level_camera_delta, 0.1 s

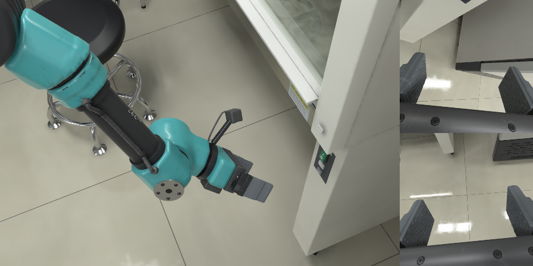R -250 660 85, 71 64 30, 43 -6 -90, 94. L 42 806 402, 81 57 -11, 30 -57 -77, 94. Camera 1444, -6 84 54, 100 8 0

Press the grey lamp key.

R500500500 L462489503502500517500
